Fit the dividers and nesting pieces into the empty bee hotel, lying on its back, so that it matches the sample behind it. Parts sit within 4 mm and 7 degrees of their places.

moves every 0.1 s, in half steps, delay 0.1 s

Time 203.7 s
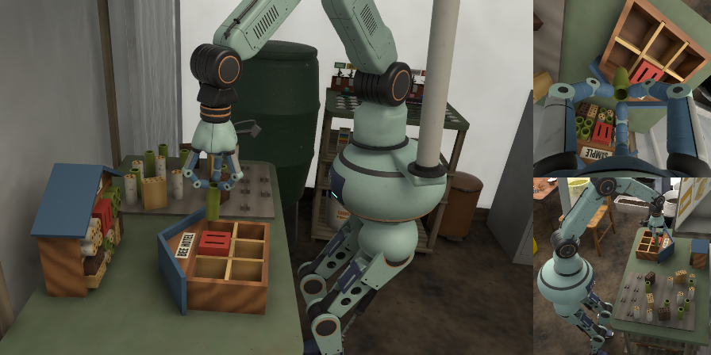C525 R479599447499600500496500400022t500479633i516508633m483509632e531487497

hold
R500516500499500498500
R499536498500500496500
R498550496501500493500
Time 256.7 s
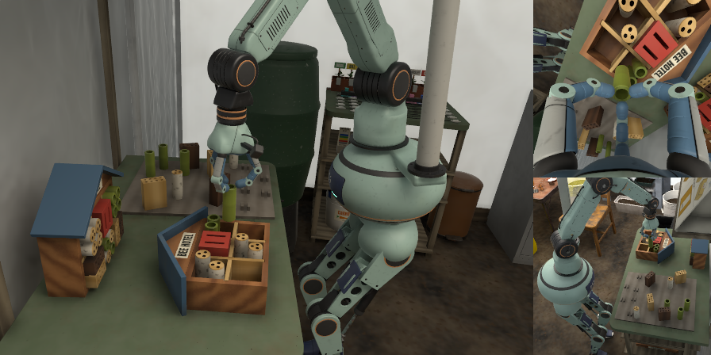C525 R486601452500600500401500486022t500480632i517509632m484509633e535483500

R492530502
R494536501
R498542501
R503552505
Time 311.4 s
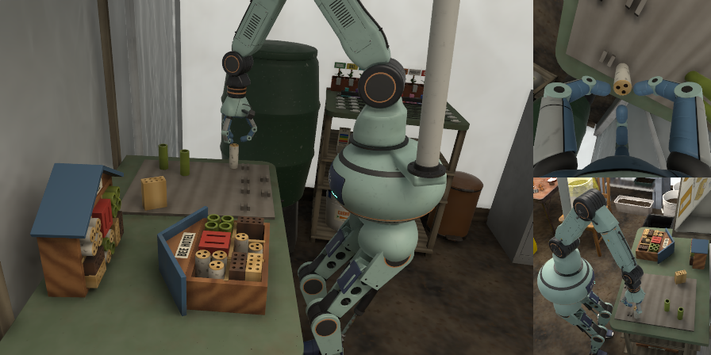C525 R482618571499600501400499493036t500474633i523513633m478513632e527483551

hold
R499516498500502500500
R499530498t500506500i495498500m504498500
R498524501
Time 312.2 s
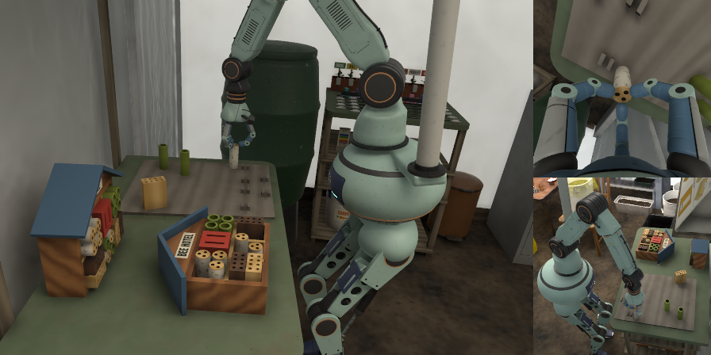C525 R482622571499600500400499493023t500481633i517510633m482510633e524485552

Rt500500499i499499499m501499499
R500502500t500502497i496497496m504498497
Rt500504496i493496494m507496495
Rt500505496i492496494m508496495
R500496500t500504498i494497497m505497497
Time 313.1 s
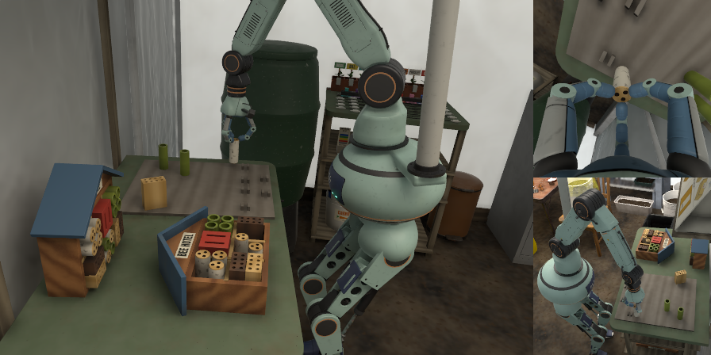C525 R482615571499600500400499493023t500480633i517509633m483509633e527482551

R499406485500502500500
R498420465500506500500i493496495m507497496
R498446434499512498500t500505497i492496495
R496468405499518498500m508496496
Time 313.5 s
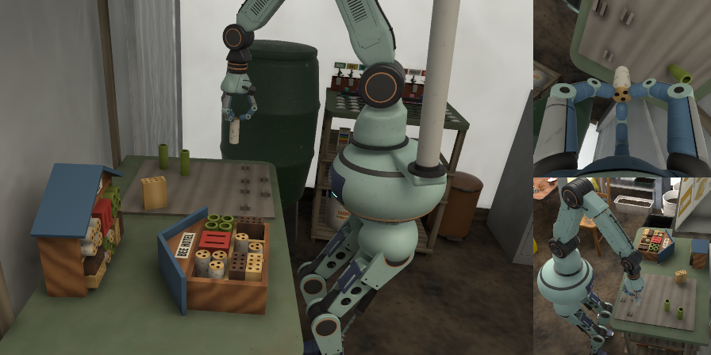C525 R482597565499600501400499497023t500480633i517509633m483509633e539473545

R495486390500524500500
R496496387500526500500
R497500389499526498500m508496495
R495502388497528499500
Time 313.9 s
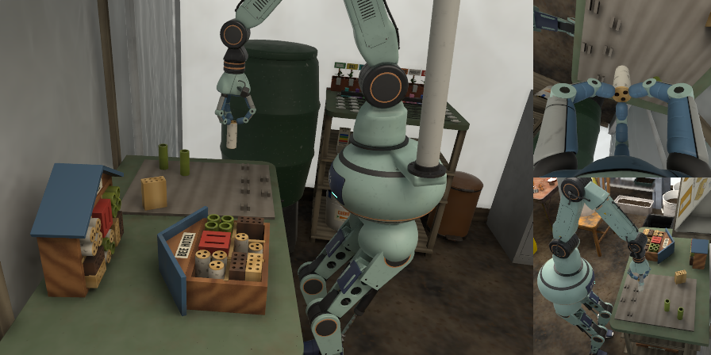C525 R481594542499600501401499514023t500480633i517509633m483509633e543471537

R494502386498530501500
R496502387498532501500
R496500387498532501500
R496500387498534501500
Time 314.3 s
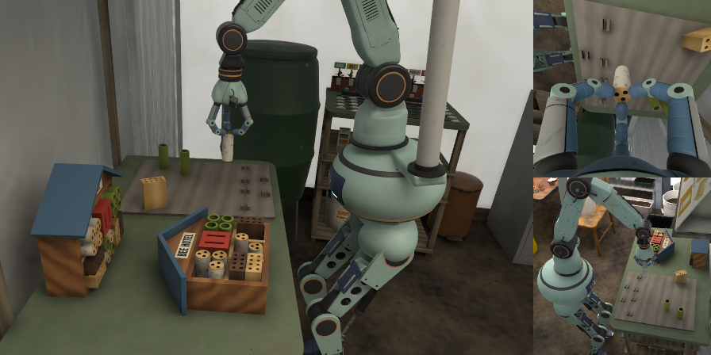C525 R480594517499600501407499536023t500480633i517509633m483509633e542471530

R495502388497534499500
R495502386497534499500
R495502390498534501500
R495502388498534501500
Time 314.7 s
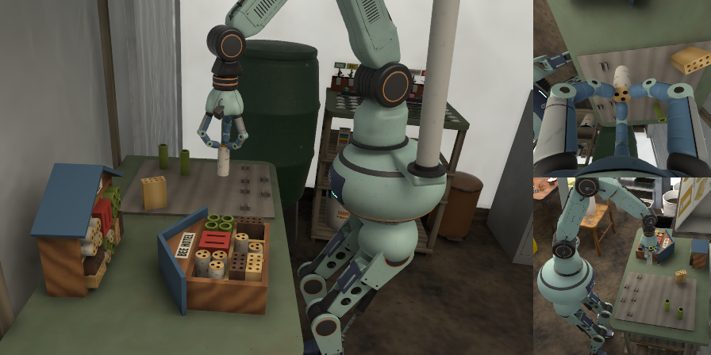C525 R479594493500600501419499559023t500480633i517509633m483509633e539474521

R495502390498534501500
R495502386498534501500
R496500387497534499500
R495500390497532499500
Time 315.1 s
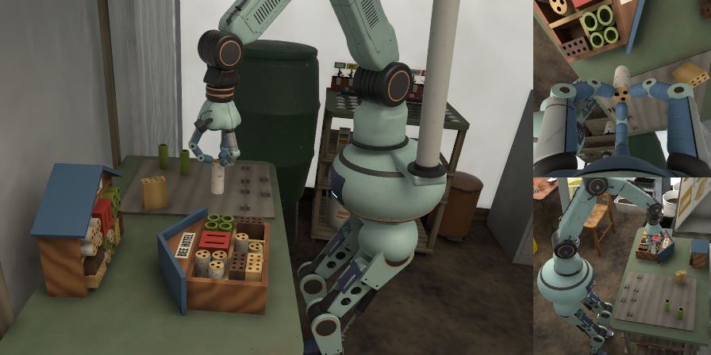C525 R478594468499600501436499577023t500480633i517509633m483509633e535479510

R495502388498532501500
R495502390498530501500
R495502390498528501500
R495500390498526501500
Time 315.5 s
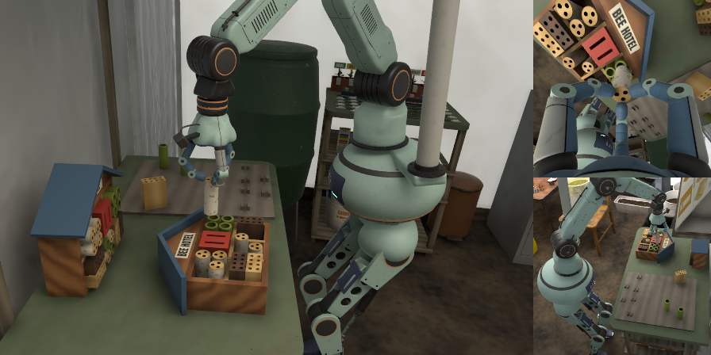C525 R477594444500600500456499590023t500480633i517509633m483509633e532487498

R495502388498524501500m507496495
R496504392498522501500m508496495
R497508403498518501500
R497512419498514501500t500504498i493496496m507496496
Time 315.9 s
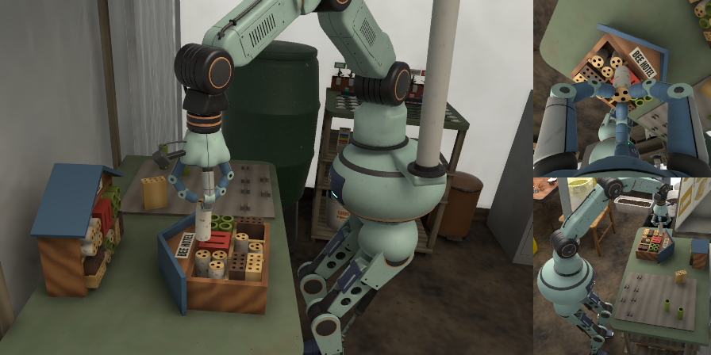C525 R476595420499600500473500596023t500480633i517509633m483509633e529499484

R496518448t500505497i492496495m508496495
R499522471t500503498i494497496m506497496
R500516491
hold
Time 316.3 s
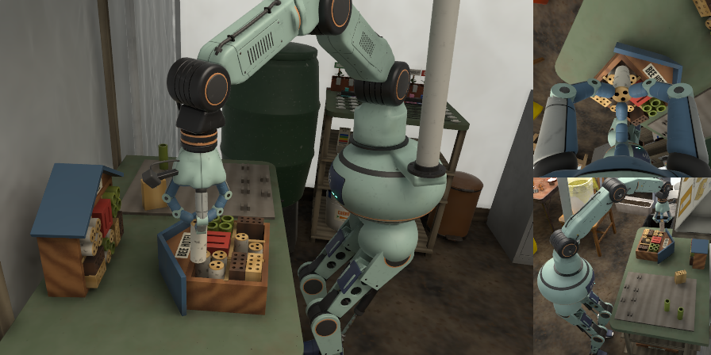C525 R476599410499600500477500597023t500480633i517509633m483509633e528509475

hold
hold
R498508501501502497500
R498518501502502495500
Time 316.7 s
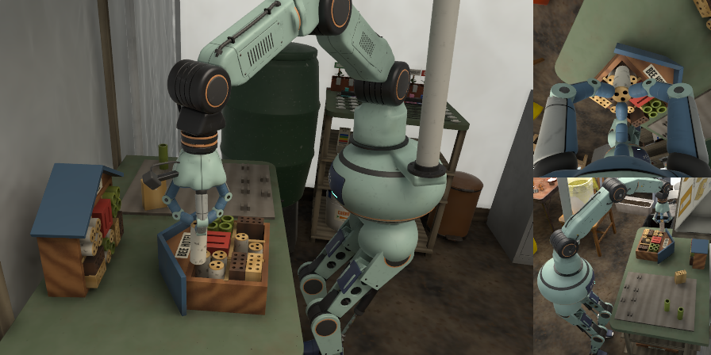C525 R476599410499600500477500597023t500480633i517509633m483509633e527509475

R502528504
R507532505
R507526505
R504516503
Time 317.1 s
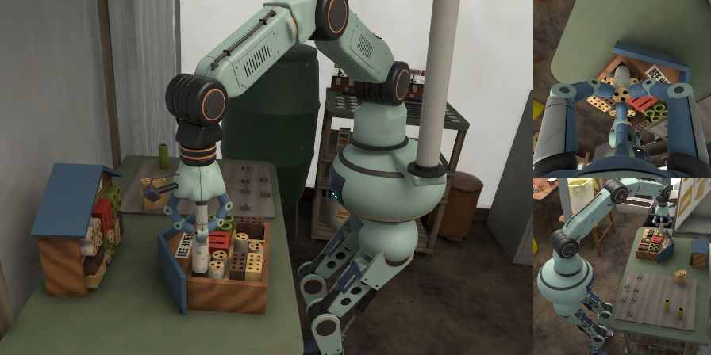C525 R477605411502600500478500598023t500480633i517509633m483509633e526512475

R500514500
R500514500
R500508500
R500502500
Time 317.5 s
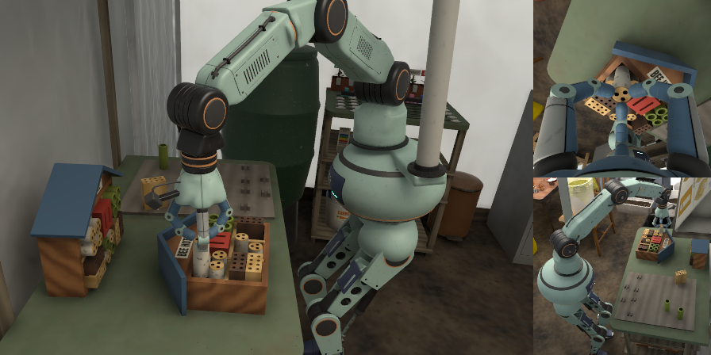C525 R477608411501600500478500598023t500480633i517509633m483509633e526513474

hold
hold
R500518500
R500536500
R497548499
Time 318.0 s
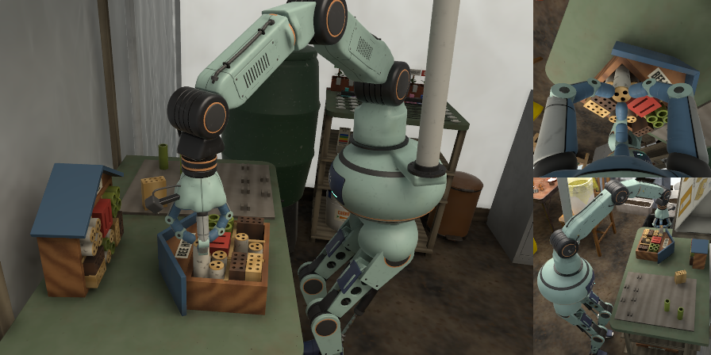C525 R477611411501600500478500598023t500480633i517509633m483509633e526514474

R496550497
R496540497
R500530500t500503499i496498498m504498498
R500514500t500501499i498499499m502499499
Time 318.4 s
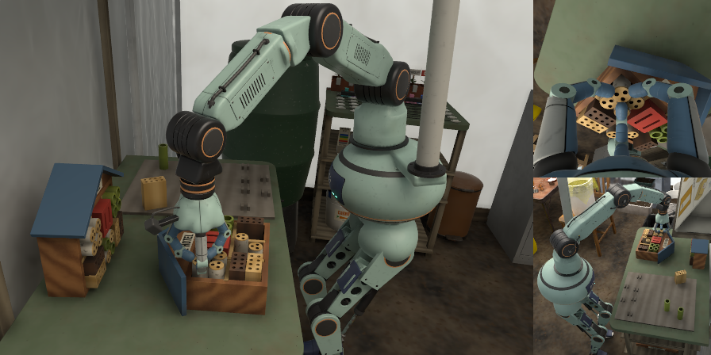C525 R476620411502600500478500598023t500480633i517509633m483509633e524520472

Rt500499500i501500500m499501500
Rt500497500i503502500m497502500
Rt500496500i504502500m496502500
hold
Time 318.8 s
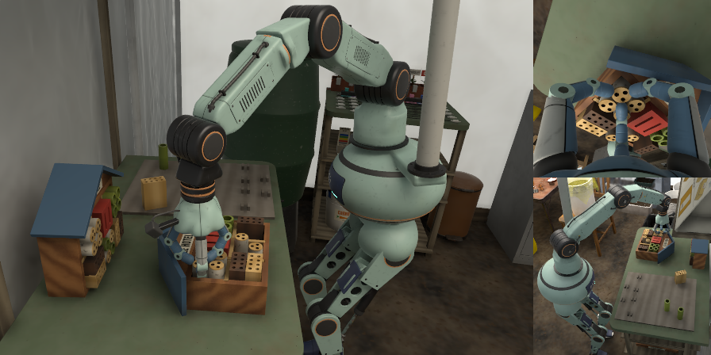C525 R476622411501600500478500598026t500478633i518510633m481510633e524520472

Ri502501500m498501500
Ri501501500
Rm500501500
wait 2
R498478505t500498500i502501500m498501500
R497458515
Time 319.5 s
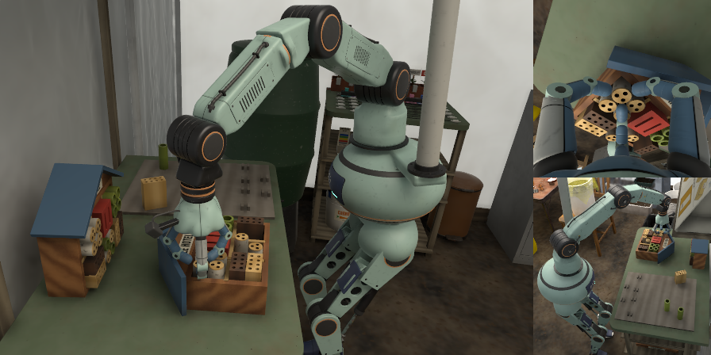C525 R476622411501600500478500598032t500476633i521512633m479512633e524520472

R490456546
R483464576
R479478599
R477490608
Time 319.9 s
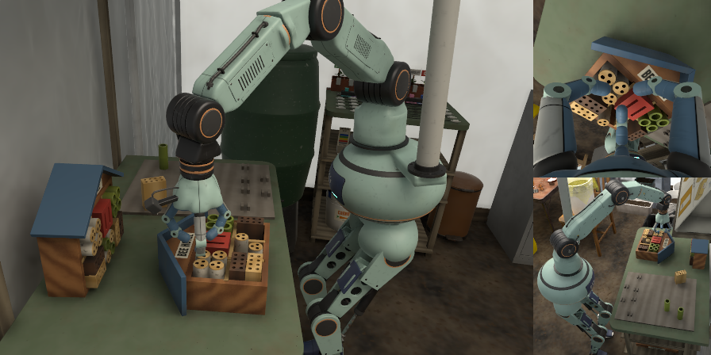C525 R474613420501600500478500598036t500474633i523512633m477513633e524510478

R475498609
R475498609
R475500609
R477500608
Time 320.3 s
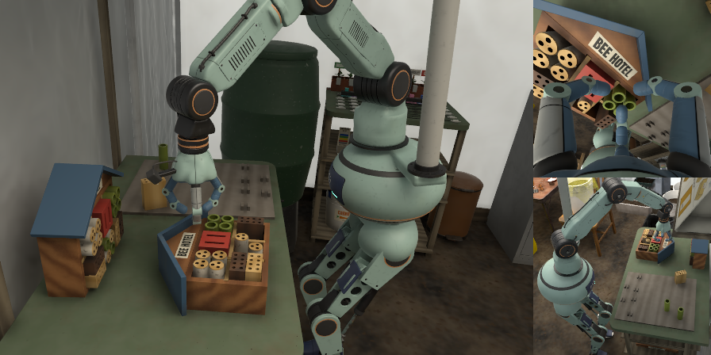C525 R469612444501600500478501598036t500474633i523513633m477513633e522500491

R476500607501500502500
R476498607
R475498609
R476500611
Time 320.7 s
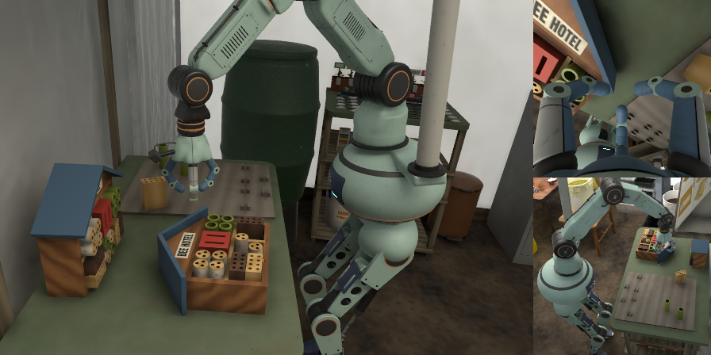C525 R464612467500600500478501598036t500474633i523513633m477513633e520494503

R476500607
R477500608
R476498607
R475500609501502502500
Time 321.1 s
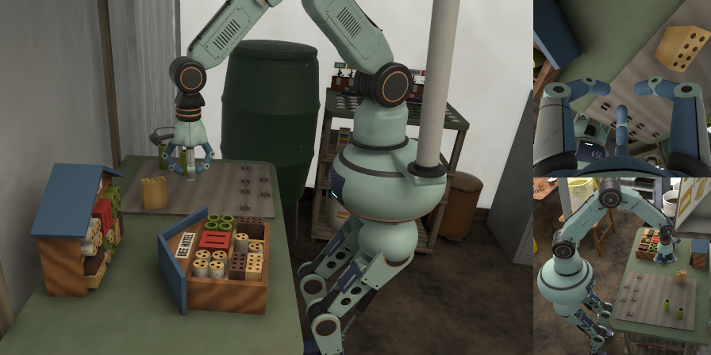C525 R458612491501600500478500598036t500474633i523513633m477513633e518491515

R476500607
R476500607
R477500608
R475500609
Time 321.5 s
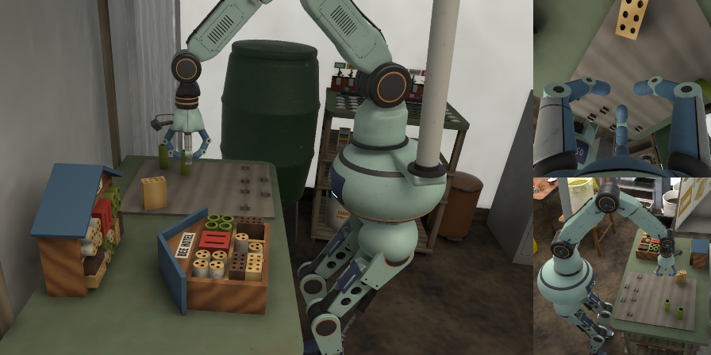C525 R453612515500600500479500598036t500474633i523513633m477513633e516490526

R476500607
R476504607
R478510594
R482518579
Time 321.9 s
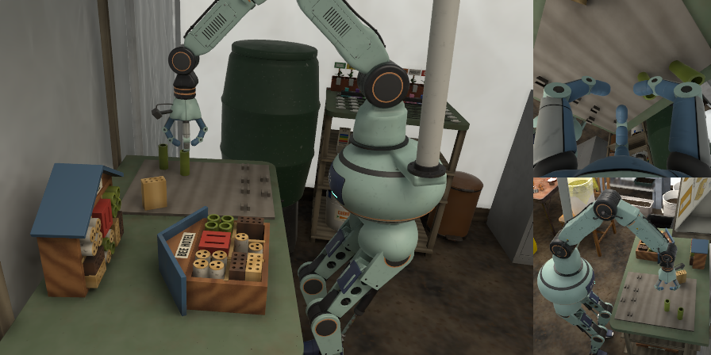C525 R448612539500600500479500598036t500474633i523513633m477513633e514493536

R488526551501500502500
R494528528
R498518510
hold
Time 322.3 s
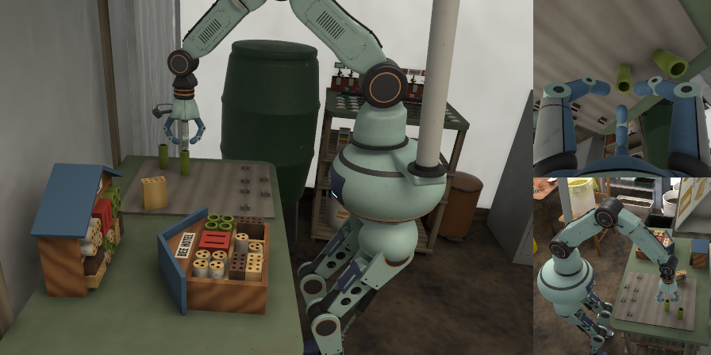C525 R445617551499600500479500598036t500474633i523513633m477513633e510497542

hold
hold
R500516500
R500530500t500506500i495498500m505498500
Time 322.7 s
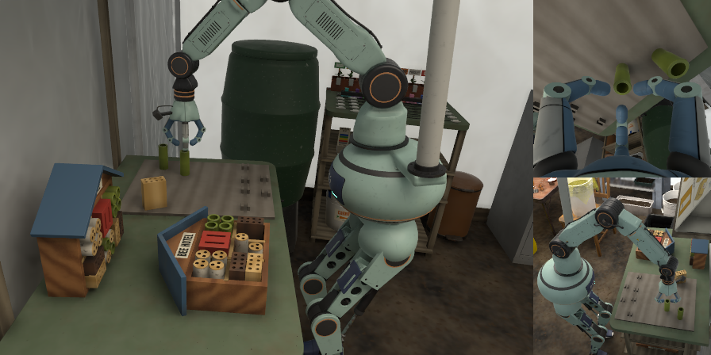C525 R445618551499600500479500598036t500474633i523513633m477513633e510497542

R500524500
Ri495498500m505498500
Rt500503500i495497500m505497500
R500500500t500503500i495497500m504497500
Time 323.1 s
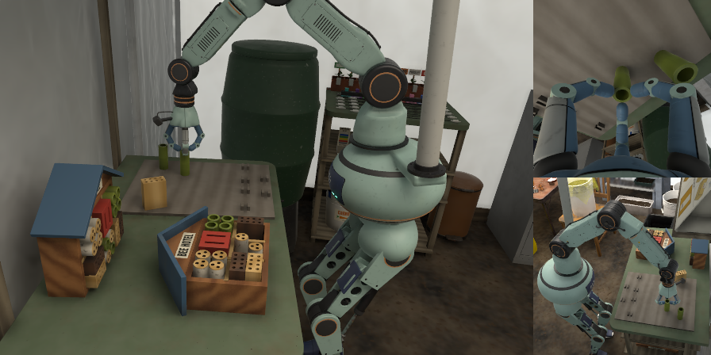C525 R445622551499600500479500598026t500479633i518511633m482511633e508500543

Rt500498500i500500499m502499500
Rt500500498i497498497m503498497
Rt500502497i495497496m505497496
R500498500t500503498
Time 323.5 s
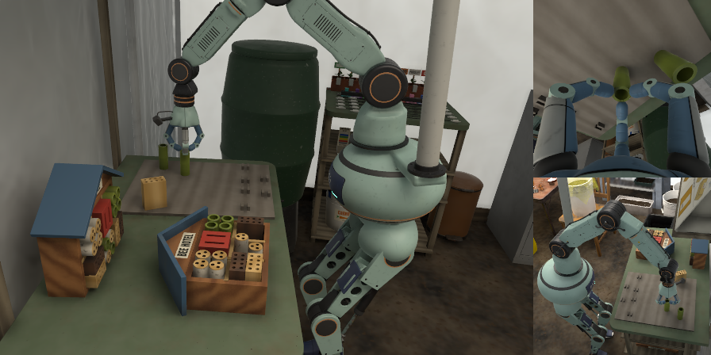C525 R445622551499600500479500598023t500479632i517510632m484509632e508500543

R500480500
R500456500
R500428500
R501410497
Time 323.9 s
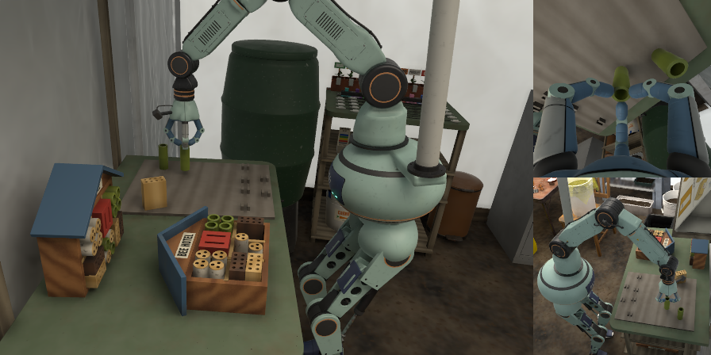C525 R445616551499600500479500598023t500479632i516510632m484509632e510497542

R504408487
R511422469
R524446441
R533466416
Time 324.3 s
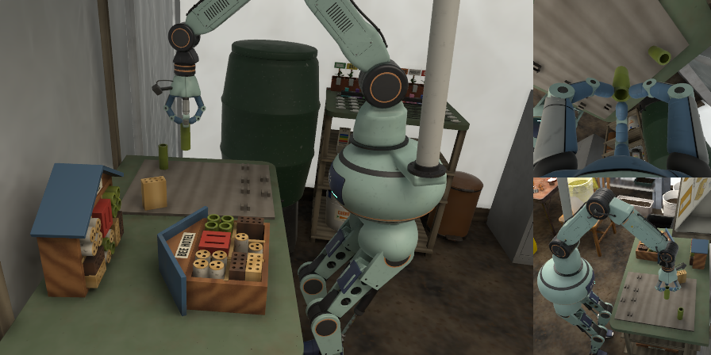C525 R447597547499600500479500598023t500479632i516510632m484509632e519488540

R539484401
R541494396i495496497m505498497
R539500397
R539500397
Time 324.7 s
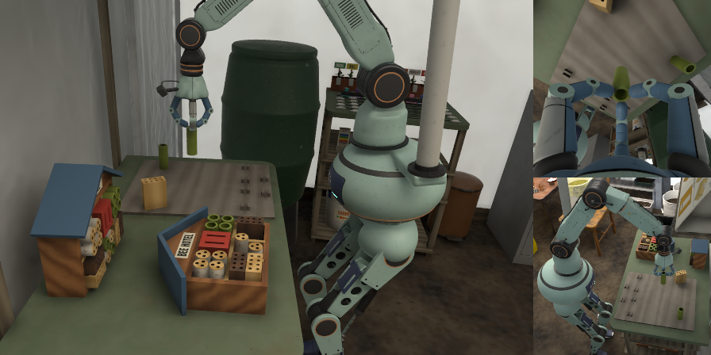C525 R455594525499600501479499598023t500479632i516510632m484509632e526481532

R540502399
R542500398t500504498
R542500398
R541500396i494496496m506498497
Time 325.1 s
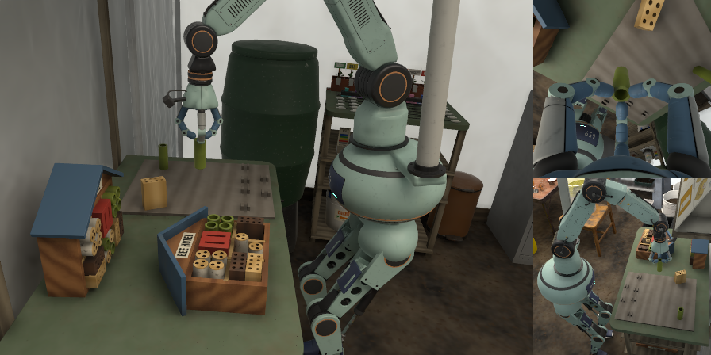C525 R464594503499600501479499598023t500479632i516510632m484509632e530479523

R539500397499498498500t500505498m506497497
R538500399t500505497i493495495m507497496
R539502397i493495496
R541502400i494496496m506498496
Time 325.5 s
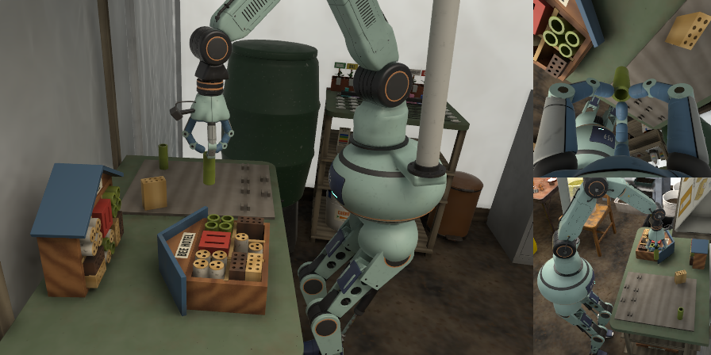C525 R473594480499600501478499598023t500479632i516510632m484509632e533479515

R541500400t500504498i495496497m505498497
R538498399t500503498m505498498
R540500399
R539502397
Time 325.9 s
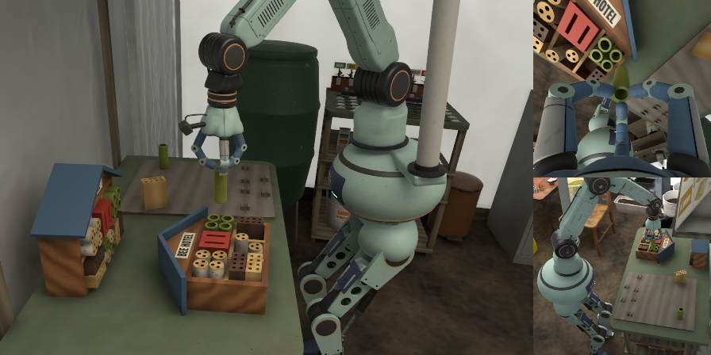C525 R482594458499600500478499598023t500479632i516510632m484509632e535481505

R538502399t500504498m505498497
R538502399
R536508412i494496496m506498496
R530514426
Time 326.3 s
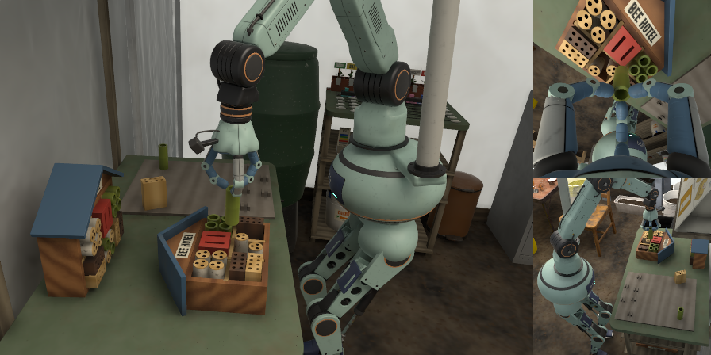C525 R490595436500600500478499598023t500479632i516510632m484509633e537485494

R518520452t500505497i494495496
R510522475t500504498i494496496
R503514492i495496497m504499498
hold
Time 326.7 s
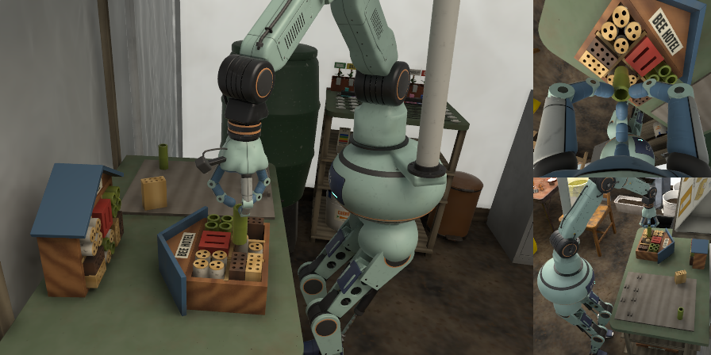C525 R494599427500600500478500598023t500479632i516509632m484509632e537490487

hold
R499508503499500503500
R501518506
R506528508499498503500
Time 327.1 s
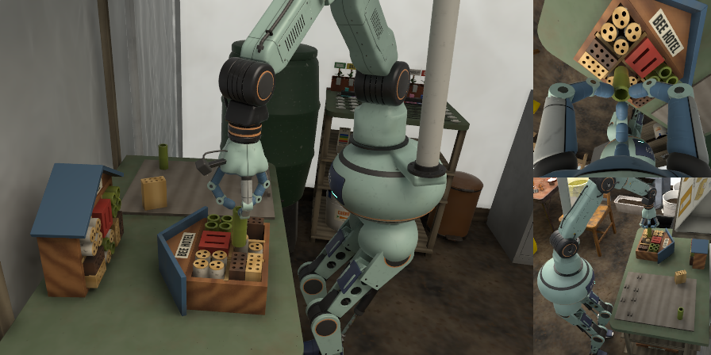C525 R494600427499600500478500598023t500479632i517510633m484509632e536490487

R508534507i495496496m505498497
R505528504500500500500
R501516502i494496496
R501512502
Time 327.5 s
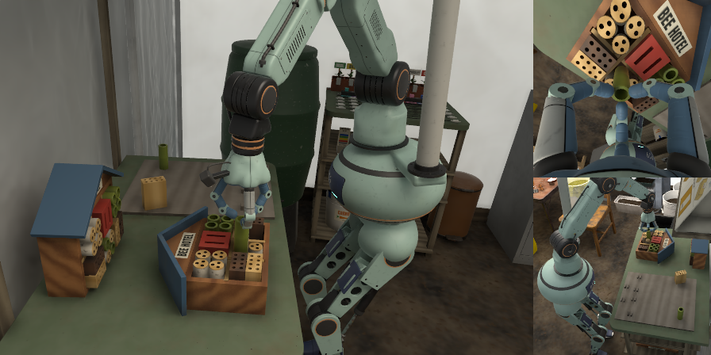C525 R495607429498600500477500597023t500479632i517510632m484509632e536491486

R500512500
R500508500i494495496
hold
hold
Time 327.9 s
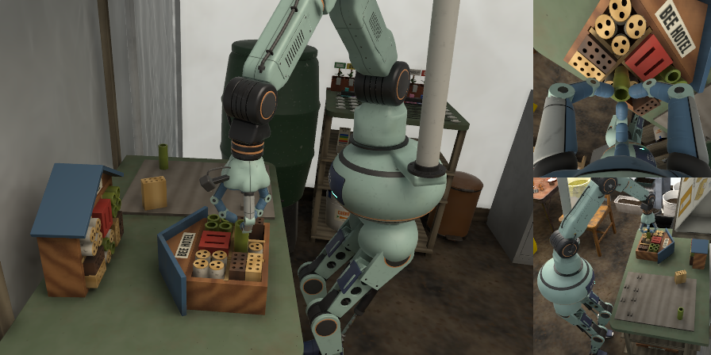C525 R495609429498600499477500597023t500479632i516509632m484509632e535492485

R500516500
R499534498
R497544499
R496546497
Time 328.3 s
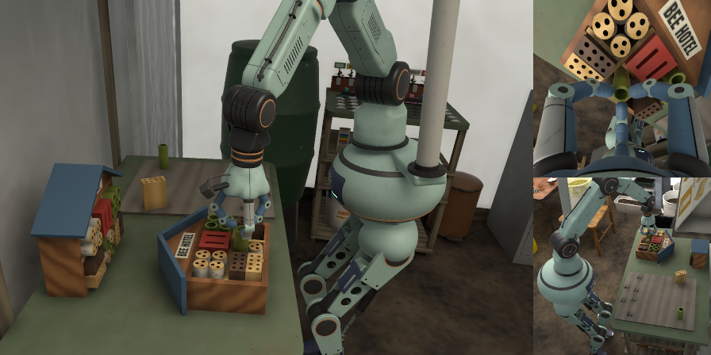C525 R495613428498600500477500597023t500479632i517509632m484509632e534494484

R497538499t500505497m506497496
R499524498t500504498i495496497m505498498
R500512500t500501499i498499499m502499499
Rt500499500i501501500m499501500
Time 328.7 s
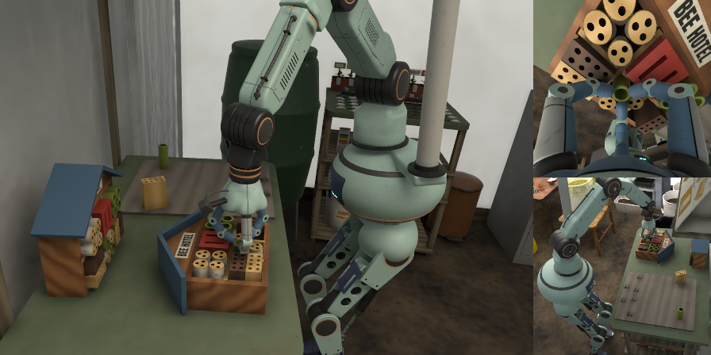C525 R494620428498600500477500597023t500479632i517509632m484509632e532499481

Rt500496500i503502500m497502500
hold
Rt500498500i503502500m496502500
Ri502501500
